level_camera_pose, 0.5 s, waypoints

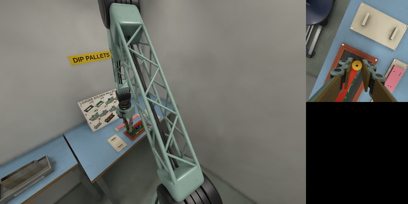R -208 716 647, 0 100 0, -92 0 40, 25. Base. Camera 803, 0 56 83, 100 0 0
R448679412500600500408500540025 B500500500

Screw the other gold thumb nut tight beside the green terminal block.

R448679412500600500467500594019
